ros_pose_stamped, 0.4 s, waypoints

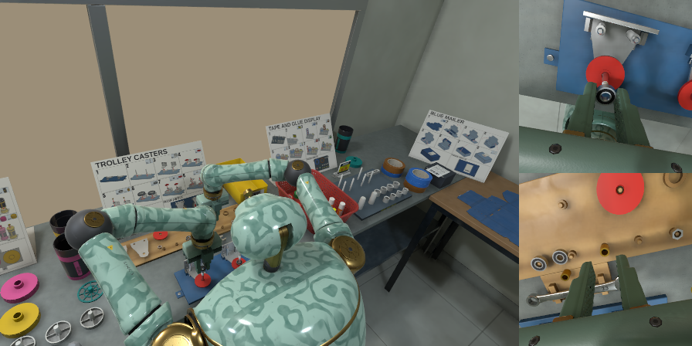R 588 -83 80, 1 0 -100, -1 -100 0, 24. L 396 47 89, -1 1 -100, -1 -100 -1, 21. Base. Camera -184 315 926, 64 -50 -58, -55 -83 10
right_pose: {position: {x: 0.5879, y: -0.0829, z: 0.0804}, orientation: {x: -1.000, y: 0.007, z: -0.005, w: 0.000}}
right_gripper: {position: 0.0244}
left_pose: {position: {x: 0.3958, y: 0.0471, z: 0.0889}, orientation: {x: -1.000, y: 0.004, z: 0.006, w: 0.004}}
left_gripper: {position: 0.0209}
base: {forward: 0.0000, left: 0.0000, turn_left: 0.000}

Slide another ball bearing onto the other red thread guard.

left_pose: {position: {x: 0.3941, y: 0.0477, z: 0.0783}, orientation: {x: -1.000, y: 0.004, z: 0.006, w: 0.003}}
left_gripper: {position: 0.0000}
base: {forward: 0.0000, left: -0.0002, turn_left: 0.000}
